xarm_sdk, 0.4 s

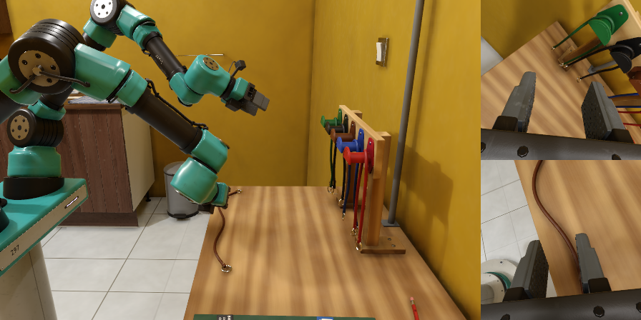R 666 -37 81, 15 78 -61, 98 -19 0, 32. L 770 152 301, 80 28 -54, 54 -74 40, 51. Camera 816 -945 514, -9 94 -33, 100 9 -1
right.set_servo_cartesian([666.3, -37.4, 80.8, -179.8, -52.4, 79.1])
right.set_gripper_position(293)
left.set_servo_cartesian([769.5, 151.8, 301.0, 143.0, -47.9, 65.0])
left.set_gripper_position(461)

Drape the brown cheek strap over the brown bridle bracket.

right.set_servo_cartesian([675.1, -20.9, 71.9, -179.9, -53.7, 80.4])
left.set_servo_cartesian([694.7, 217.5, 272.2, 149.3, -43.9, 65.1])
left.set_gripper_position(850)
